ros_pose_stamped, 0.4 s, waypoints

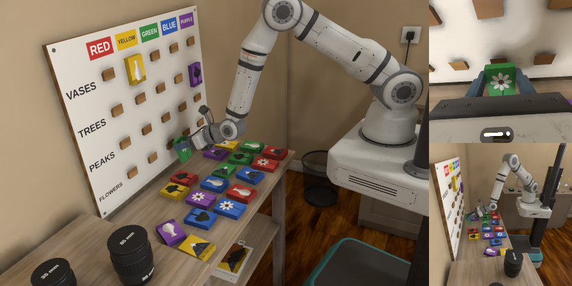R 632 349 874, 88 24 -40, 24 -97 -4, 55. Camera -200 1028 1436, 62 -63 -47, -74 -66 -9
pose: {position: {x: 0.6317, y: 0.3485, z: 0.8739}, orientation: {x: -0.832, y: -0.090, z: -0.541, w: 0.085}}
gripper: {position: 0.0553}

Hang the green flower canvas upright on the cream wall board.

pose: {position: {x: 0.6374, y: 0.3552, z: 0.8838}, orientation: {x: -0.769, y: -0.074, z: -0.632, w: 0.062}}
gripper: {position: 0.0550}
